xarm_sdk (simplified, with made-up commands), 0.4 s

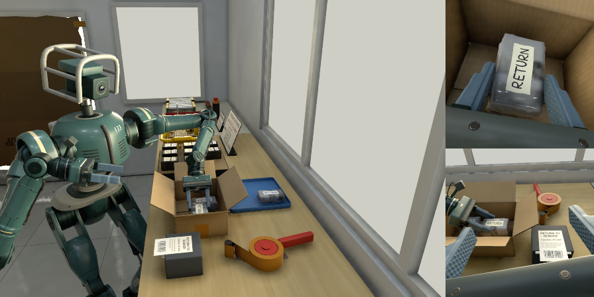R 395 -119 292, 59 77 -24, 80 -57 17, 110. L 457 154 75, 62 -56 -55, -67 -74 -1, 57. Base. Camera 1164 -539 690, -60 71 -36, 76 64 -1
right.set_servo_cartesian([395.2, -119.2, 292.0, 145.0, -72.8, 88.4])
right.set_gripper_position(850)
left.set_servo_cartesian([457.4, 153.9, 74.9, -178.7, -56.8, -43.4])
left.set_gripper_position(444)
base.move(0.0, 0.0, 0.0)

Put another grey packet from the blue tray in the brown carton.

right.set_servo_cartesian([395.1, -119.3, 292.0, 145.0, -72.8, 88.5])
left.set_servo_cartesian([458.2, 154.7, 75.3, -178.7, -56.8, -43.4])
left.set_gripper_position(545)
base.move(0.0, -0.2, 0.0)
